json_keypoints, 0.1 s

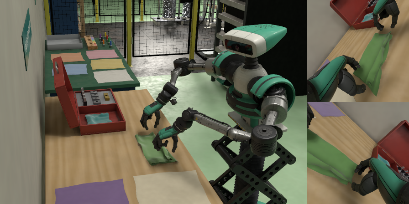R 506 -143 56, 0 -1 -100, 100 3 0, 31, tips 15 24 124, 24 70 126, 6 70 125, -10 40 66, -22 39 60. L 503 106 69, 0 0 -100, -86 52 0, 54, tips 15 -13 124, 24 -81 126, 7 -81 125, -10 -40 66, -22 -39 59. Base. Camera 978 1469 951, -26 -87 -41, -96 28 2
{"right": {"points": [505.3, -141.8, 176.3, 480.2, -143.6, 56.2, 531.6, -141.9, 56.5], "thumb": [15.0, 23.7, 124.2], "index": [23.7, 69.9, 125.6], "middle": [6.3, 70.2, 125.3], "ring": [-10.2, 40.3, 65.7], "little": [-21.5, 38.8, 59.8]}, "left": {"points": [503.7, 107.0, 188.7, 471.7, 125.6, 68.7, 534.7, 87.4, 68.6], "thumb": [14.8, -12.7, 124.5], "index": [24.0, -81.2, 125.6], "middle": [6.5, -81.4, 125.2], "ring": [-9.9, -40.2, 65.9], "little": [-21.7, -39.3, 59.3]}, "base": [0.0, 0.0, 0.000]}

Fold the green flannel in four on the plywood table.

{"right": {"points": [505.4, -145.7, 183.2, 480.1, -147.6, 63.1, 531.6, -145.9, 63.3], "thumb": [15.0, 23.8, 124.2], "middle": [6.4, 70.5, 125.7], "ring": [-10.2, 40.3, 65.8], "little": [-21.5, 39.0, 59.8]}, "left": {"points": [508.5, 109.8, 191.7, 480.6, 132.4, 71.4, 536.3, 84.5, 71.9], "thumb": [14.9, -12.9, 124.5], "index": [24.0, -80.9, 125.6], "middle": [6.5, -80.9, 125.1], "little": [-21.5, -39.3, 59.4]}}
